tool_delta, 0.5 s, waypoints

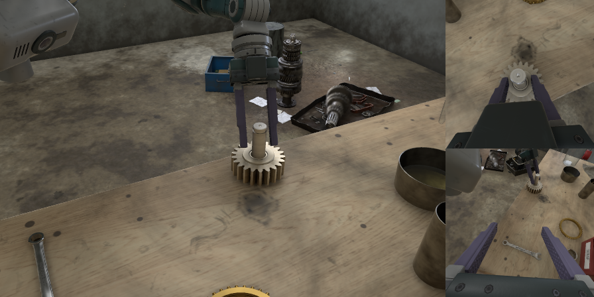R -272 176 309, 54 65 54, 72 -3 -69, 80. L 58 357 535, 6 80 -60, -100 1 -9, 40. Camera 419, -1 57 82, 100 1 0

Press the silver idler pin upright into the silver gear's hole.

R500500500 L485500464500500500540
